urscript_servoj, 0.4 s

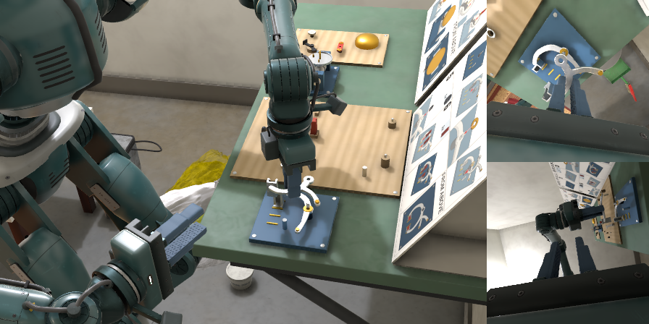R joints 78 72 -93 92 6 58 -18, 487 -232 993, 22 97 1, 0 1 -100, 25. L joints 93 7 -97 67 96 -85 -79, 527 -4 883, 0 -1 -100, 66 -75 1, 10. Torso joints 322. Base. Camera 892 -768 1641, -39 66 -64, 89 45 -8
servoj([1.3551, 1.2528, -1.6309, 1.6001, 0.1048, 1.0112, -0.3143]) # right
rq_move(196) # right
servoj([1.6276, 0.1236, -1.6847, 1.1745, 1.6700, -1.4836, -1.3828]) # left
rq_move(231) # left
set_torso([0.322])
set_base([0.000, 0.000, 0.0000])

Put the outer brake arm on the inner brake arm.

servoj([1.3510, 1.2514, -1.6319, 1.5979, 0.1067, 1.0125, -0.3200]) # right
servoj([1.5913, 0.1166, -1.7125, 1.1717, 1.6507, -1.4370, -1.3788]) # left
rq_move(255) # left
set_torso([0.323])
set_base([0.000, 0.000, -0.0001])
